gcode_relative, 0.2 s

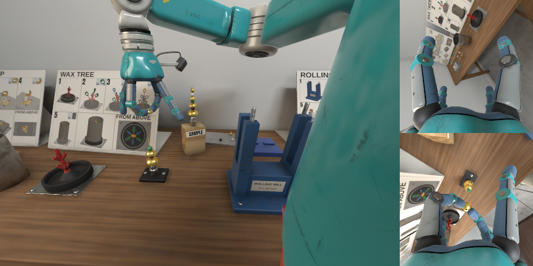R 422 -254 181, 0 1 -100, -34 94 1, 13, tips 0 -13 110, 81 0 120, 0 13 110, -75 0 122. L 387 241 323, 62 -54 -57, -78 -49 -38, 126, tips 0 73 123, 73 0 123, 0 -73 123, -73 0 123. Base. Head -53 26. Camera 132 -73 287, 55 -71 -44, -79 -61 0

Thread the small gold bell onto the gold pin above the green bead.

T1 G91 G1 X-0.8 Y8.4 Z-20.8 A0.0 B0.0 C0.0 S0.0
